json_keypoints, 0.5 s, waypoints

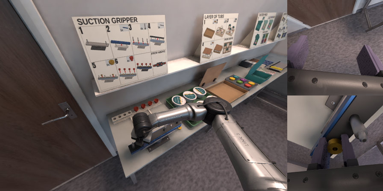R 445 -118 100, 0 0 -100, -65 -76 0, 25. L 293 457 370, 62 -4 -79, -34 -91 -22, 94. Base. Head -24 42. Camera 236 -34 635, 68 -30 -67, -41 -91 0
{"right": {"points": [445.1, -117.5, 219.5, 459.8, -100.4, 99.5, 430.4, -134.7, 99.5]}, "left": {"points": [218.9, 461.7, 464.1, 273.5, 404.5, 357.3, 312.2, 508.8, 382.2]}, "base": [0.0, 0.0, 0.000], "head": [-0.418, 0.729]}

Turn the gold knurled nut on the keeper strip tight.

{"right": {"points": [446.1, -118.1, 217.5, 475.2, -117.0, 97.7, 418.7, -119.7, 97.3]}, "left": {"points": [219.9, 461.8, 463.4, 274.4, 404.6, 356.6, 313.2, 508.9, 381.4]}, "base": [0.0, -0.2, 0.000], "head": [-0.416, 0.730]}
